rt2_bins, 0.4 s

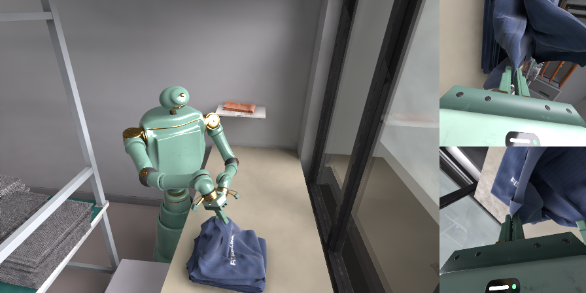R 690 -49 1064, 44 27 -85, -84 -22 -50, 3. L 524 17 921, 63 -58 -53, 39 -36 85, 9. Base. Camera 1395 -517 1877, -75 47 -47, 53 85 1

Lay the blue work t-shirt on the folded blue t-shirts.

0 128 128 128 128 128 128 255 128 128 128 128 128 128 246 128 128 128
